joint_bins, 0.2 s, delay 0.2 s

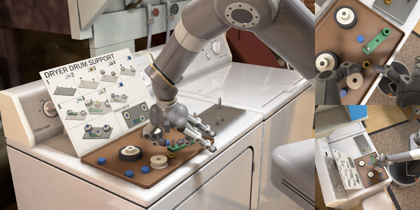R joints -94 47 -63 117 24 41 121, 493 268 50, 33 -20 -92, -47 -88 3, 29, tips 0 -27 158, 30 125 156, 0 25 160, -30 124 157. Torso joints 797. Camera -501 694 579, 88 -34 -35, -37 -93 -3

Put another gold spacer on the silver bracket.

132 132 134 128 134 123 128 49 128 128 128 128 128 128 128 128 128 128 128 128 128
